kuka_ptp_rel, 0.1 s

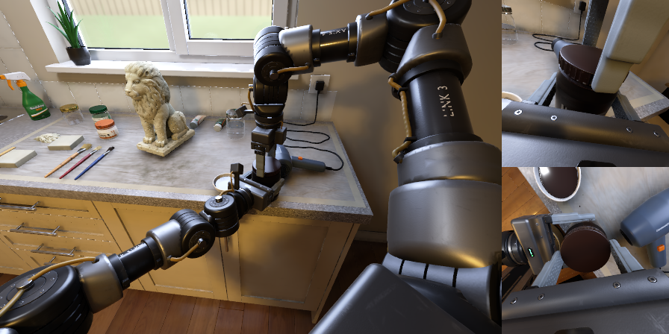R joints -42 134 44 106 -73 27 114, 486 -404 119, 0 0 -100, 46 -89 0, 79. L joints 71 -22 -98 66 4 -17 -103, 487 -411 63, 31 -94 -14, -95 -31 0, 81. Torso joints 677. Camera 118 -55 478, 63 -50 -59, -62 -78 0

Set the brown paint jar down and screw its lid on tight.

R: PTP_REL {A1 0.23, A2 0.08, A3 -0.32, A4 -0.04, A5 0.20, A6 0.21, A7 -2.46}
R: GRIP(69.3)
L: PTP_REL {A1 0.26, A2 0.10, A3 0.12, A4 -0.20, A5 -0.63, A6 1.17, A7 0.32}
L: GRIP(71.4)
